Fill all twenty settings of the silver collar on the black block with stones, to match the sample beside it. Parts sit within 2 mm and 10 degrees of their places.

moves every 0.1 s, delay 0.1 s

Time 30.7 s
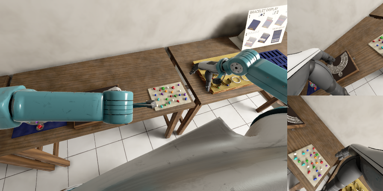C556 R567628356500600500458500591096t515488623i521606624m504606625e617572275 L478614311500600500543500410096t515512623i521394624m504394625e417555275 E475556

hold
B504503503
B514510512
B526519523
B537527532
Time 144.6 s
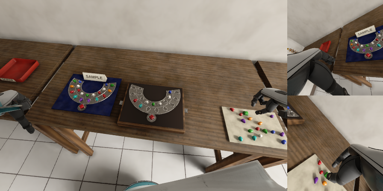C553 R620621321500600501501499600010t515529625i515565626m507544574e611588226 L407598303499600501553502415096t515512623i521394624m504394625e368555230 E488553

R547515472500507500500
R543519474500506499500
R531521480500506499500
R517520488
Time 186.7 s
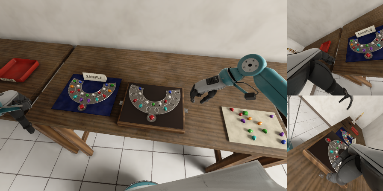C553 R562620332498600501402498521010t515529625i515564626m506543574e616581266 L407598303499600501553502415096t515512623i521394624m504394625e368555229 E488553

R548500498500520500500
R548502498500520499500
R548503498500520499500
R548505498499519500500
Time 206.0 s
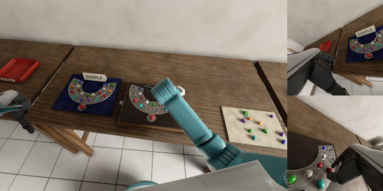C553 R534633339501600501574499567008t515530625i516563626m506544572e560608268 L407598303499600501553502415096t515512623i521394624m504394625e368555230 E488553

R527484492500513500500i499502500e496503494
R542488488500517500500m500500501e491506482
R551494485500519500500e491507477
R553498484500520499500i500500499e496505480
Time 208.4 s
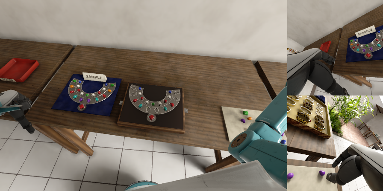C553 R650632305500600499572499430011t515528625i515565625m506544574e576602277 L407598303499600501553502415096t515512623i521394624m504394625e368555230 E488553

hold
R500500501500500500500
hold
hold
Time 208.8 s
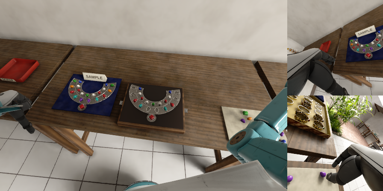C553 R650633305501600499572499430011t515528625i515565625m506544574e576602277 L407598303499600501553502415096t515512623i521394624m504394625e368555230 E488553

R499508500500498500500
R499517501500496500500
R499520501500496500500
R500517501500497499500
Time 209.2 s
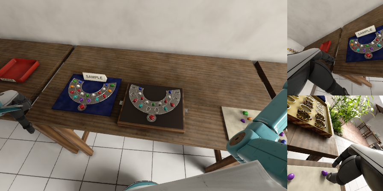C553 R650637305501600499574499433011t515528625i515565625m506544574e575603276 L407598303499600501553502415096t515512623i521394624m504394625e368555230 E488553

R500513500500498499500
R500509500500499500500
R500507500
R500505500
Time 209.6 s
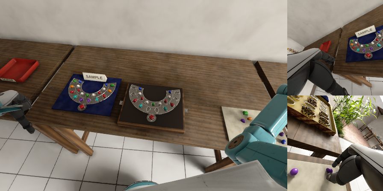C553 R650642305501600499575498434011t515528625i515565625m506544574e575604275 L407598303499600501553502415096t515512623i521394624m504394625e368555230 E488553

hold
hold
Rt500504500i500498500
Rt500506500i500496501
hold
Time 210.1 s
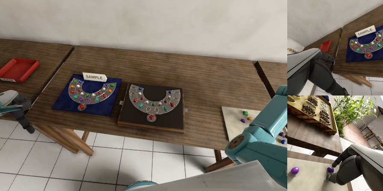C553 R650643305501600499575498434008t515530625i515564625m506544574e575604274 L407598303499600501553502415096t515512623i521394624m504394625e368555230 E488553

Rt500506500i501495500
Rt500506500i501493500
Rt500506500i501493500
R500501500t500503499i500497499m500500499
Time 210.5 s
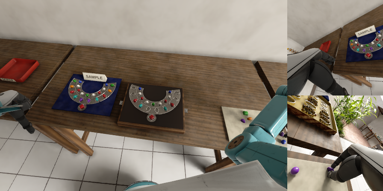C553 R650643305501600499575498434003t515534626i516560627m506544574e575604274 L407598303499600501553502415096t515512623i521394624m504394625e368555230 E488553

R500502500
R500503500m500500498
hold
hold
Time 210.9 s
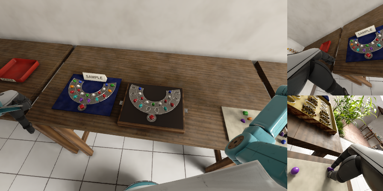C553 R650643305501600499575498434003t515534625i515560626m506544572e575604274 L407598303499600501553502415096t515512623i521394624m504394625e368555230 E488553

R500501500
R500499500
R499496500
R499493500500499500500
R499489500500492500500
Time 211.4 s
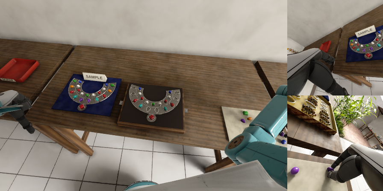C553 R649642305501600499575498434003t515534625i515560626m506544572e574604274 L407598303499600501553502415096t515512623i521394624m504394625e368555230 E488553

R499487500500484500500
R496488501500475500500
R490491502500469500500
R476493504500466500500e485514464
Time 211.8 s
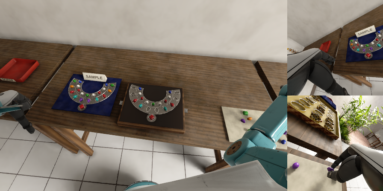C553 R648637305501600499590499457003t515534625i515560626m506544572e572607266 L407598303499600501553502415096t515512623i521394624m504394625e368555230 E488553

R462493507500466500500e480513462
R450492510500466500500e481511460
R444490511500466500500e496507452
R441489512500465500500e517502446
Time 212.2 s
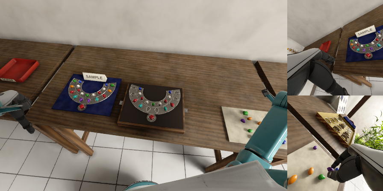C553 R631634309502600500600498505003t515534625i515560626m506544572e566612249 L407598303499600501553502415096t515512623i521394624m504394625e368555230 E488553

R441489512500465501500e533495449
R440490511500466502500e542488459
R439491511500466502500e534488472
R440493511500465502500e520492485
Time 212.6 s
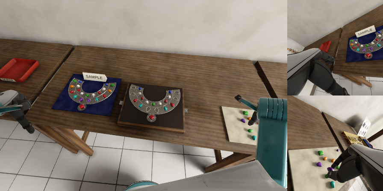C553 R606629314503600501585497553003t515534625i515560626m506544572e579609232 L407598303499600501553502415096t515512623i521394624m504394625e368555230 E488553

R440495512500465501500e511496494
R441497512500466501500e509497499
R441499512500466501500
R441500513500465501500
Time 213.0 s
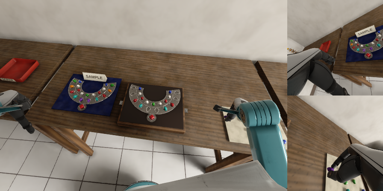C553 R581627318502600501549498587003t515534625i515560626m506544572e583607231 L407598303499600501553502415096t515512623i521394624m504394625e368555230 E488553

R441500513500465501500
R441500513500466501500
R441500513500466501500
R442500513500465501500
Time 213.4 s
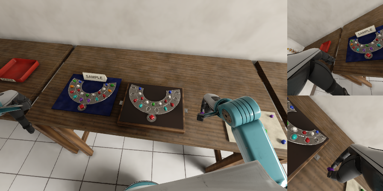C553 R556627323501600501501499600003t515534625i515560626m506544572e586607240 L407598303499600501553502415096t515512623i521394624m504394625e368555230 E488553

R442500513500465501500
R441501513500466501500
R441501513500466500500
R442501513500466500500
